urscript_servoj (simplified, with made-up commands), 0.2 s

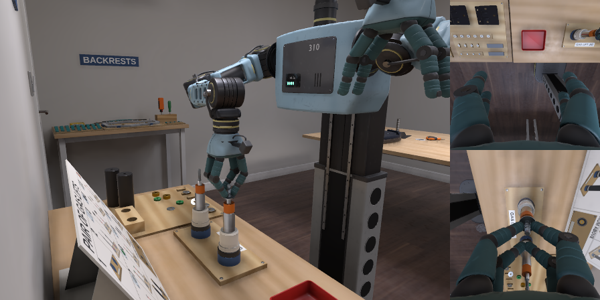R joints 69 6 -84 86 69 -92 78, 415 60 180, 0 0 -100, 100 1 0, 8, tips 18 -9 131, 19 16 131, -19 6 130, -19 -6 130. L joints -37 87 67 126 106 -115 127, 321 372 412, 0 0 -100, 0 -100 0, 112, tips 19 66 131, 19 -66 131, -19 -66 131, -19 66 131. Torso joints 775. Base. Camera 758 632 416, -50 -84 -21, -86 51 0
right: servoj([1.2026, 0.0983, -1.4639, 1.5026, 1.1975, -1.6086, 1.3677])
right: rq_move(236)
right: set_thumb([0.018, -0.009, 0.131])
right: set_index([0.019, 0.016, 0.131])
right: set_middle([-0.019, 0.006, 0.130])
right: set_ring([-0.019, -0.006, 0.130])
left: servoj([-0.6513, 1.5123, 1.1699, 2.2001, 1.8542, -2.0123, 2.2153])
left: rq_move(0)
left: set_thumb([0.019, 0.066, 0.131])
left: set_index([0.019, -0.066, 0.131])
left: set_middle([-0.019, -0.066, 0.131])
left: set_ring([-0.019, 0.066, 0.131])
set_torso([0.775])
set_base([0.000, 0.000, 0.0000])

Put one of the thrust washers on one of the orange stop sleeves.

right: servoj([1.2018, 0.0974, -1.4646, 1.5007, 1.1972, -1.6087, 1.3671])
right: rq_move(210)
right: set_thumb([0.019, -0.023, 0.131])
right: set_index([0.019, 0.022, 0.131])
right: set_middle([-0.019, 0.022, 0.131])
right: set_ring([-0.019, -0.022, 0.131])
set_base([0.000, 0.000, -0.0001])
